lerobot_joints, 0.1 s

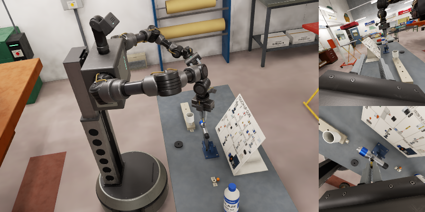R joints 109 25 -118 94 -70 16 101, 563 -222 955, 1 0 -100, 83 -55 1, 7. L joints 69 61 -108 81 32 54 -125, 570 308 968, 27 -96 1, -85 -24 -47, 41. Torso joints 716. Base. Camera 482 -1408 1967, -10 79 -61, 99 3 -12
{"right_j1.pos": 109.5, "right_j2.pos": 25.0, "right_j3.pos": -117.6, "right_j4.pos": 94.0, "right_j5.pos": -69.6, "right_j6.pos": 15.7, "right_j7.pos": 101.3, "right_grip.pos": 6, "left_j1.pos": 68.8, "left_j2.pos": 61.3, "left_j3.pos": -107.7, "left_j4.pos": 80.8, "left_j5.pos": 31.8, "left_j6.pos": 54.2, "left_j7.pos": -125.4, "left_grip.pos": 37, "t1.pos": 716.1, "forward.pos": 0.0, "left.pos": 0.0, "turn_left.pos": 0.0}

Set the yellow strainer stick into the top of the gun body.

{"right_j1.pos": 109.2, "right_j2.pos": 25.0, "right_j3.pos": -117.7, "right_j4.pos": 93.9, "right_j5.pos": -69.5, "right_j6.pos": 15.5, "right_j7.pos": 101.3, "right_grip.pos": 0, "left_j1.pos": 68.8, "left_j2.pos": 61.3, "left_j3.pos": -107.7, "left_j4.pos": 80.8, "left_j5.pos": 31.8, "left_j6.pos": 54.2, "left_j7.pos": -125.4, "left_grip.pos": 37, "t1.pos": 716.1, "forward.pos": -0.1, "left.pos": 0.0, "turn_left.pos": 0.0}
